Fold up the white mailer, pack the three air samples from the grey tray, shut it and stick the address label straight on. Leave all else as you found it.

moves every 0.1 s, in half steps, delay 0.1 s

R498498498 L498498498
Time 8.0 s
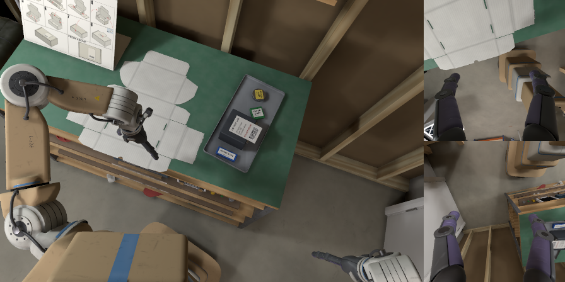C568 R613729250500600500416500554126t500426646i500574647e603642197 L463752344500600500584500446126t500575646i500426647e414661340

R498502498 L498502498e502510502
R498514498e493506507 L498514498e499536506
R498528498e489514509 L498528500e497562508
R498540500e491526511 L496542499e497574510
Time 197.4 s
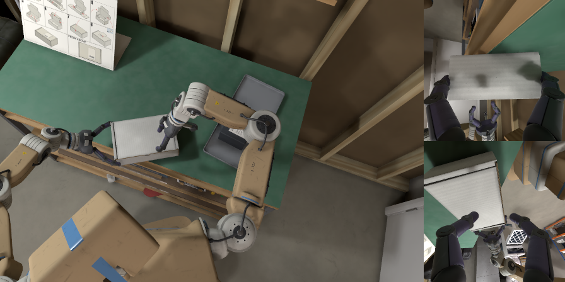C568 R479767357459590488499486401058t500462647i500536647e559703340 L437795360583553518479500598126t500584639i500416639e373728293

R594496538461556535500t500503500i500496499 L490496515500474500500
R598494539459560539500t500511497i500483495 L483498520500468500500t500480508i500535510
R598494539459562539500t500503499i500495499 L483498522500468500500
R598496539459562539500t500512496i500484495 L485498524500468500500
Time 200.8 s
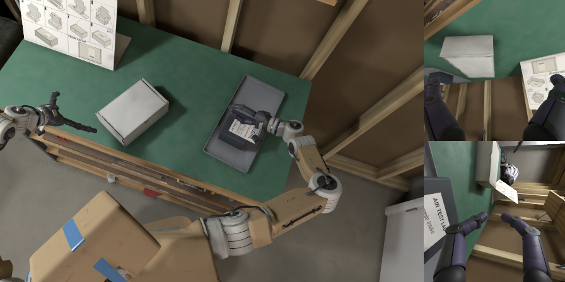C568 R545764387413524543479403510024t500479646i500520646e604719301 L406766378547572550427500568126t500601627i500399629e360705288

L456482500
L486492498
hold
hold
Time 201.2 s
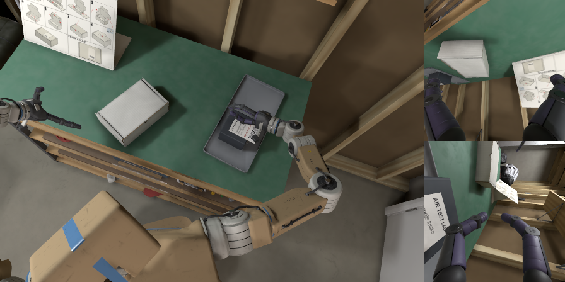C568 R545764387413524543479403511024t500479646i500520646e604719301 L394761379546574549427500568126t500601627i500399629e360702288

hold
hold
L499500496
hold
hold
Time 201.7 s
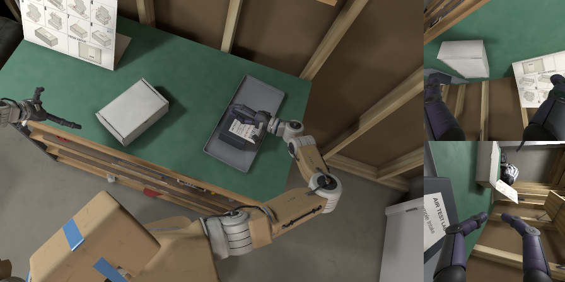C568 R545764387413524543479403511024t500479646i500520646e604719301 L394761379546574549427500568126t500601627i500399629e360702288

hold
B500499495
B502498482
B505497465
B507496450
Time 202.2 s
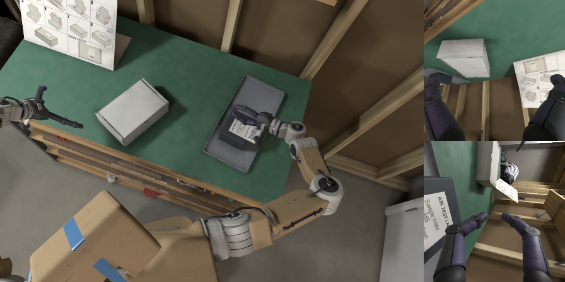C568 R549764385414524545479403511024t500479646i500520646e605719298 L397761381547574548428500570126t500601627i500399629e361702291

B508496443
B508495440
B507495447
B505497461
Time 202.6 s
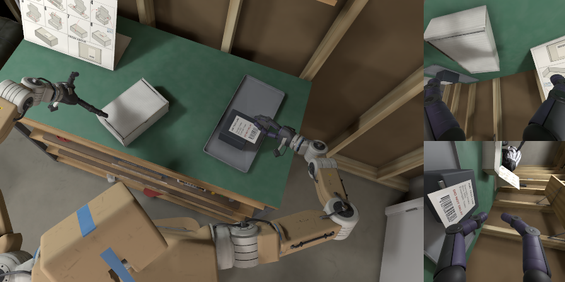C568 R569764377421524557481403514024t500479646i500520646e613719279 L418761394553574541439500579126t500601627i500399629e372702312

B503499479
hold
hold
hold
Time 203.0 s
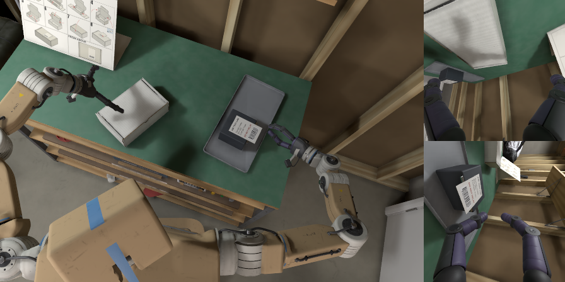C568 R582764369427524564482403516024t500479646i500520646e616719270 L433761401557574536447500585126t500601627i500399629e377702321

hold
R501520492 L505498495t500491508i500510506
R500540486 L505500493t500488511i500513509
R500530488500502500500 L503500492t500488510i500513508
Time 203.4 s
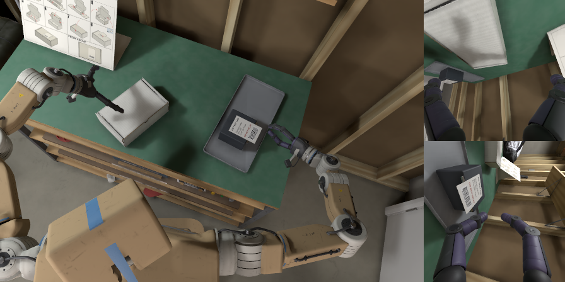C568 R582766368427524564482403516024t500479646i500520646e616720271 L434761400557574536447500585126t500599628i500401631e377702321

Lt500487509i500510507
L499496496t500487508i500513508
Lt500488507i500513508
Lt500491504i500513506
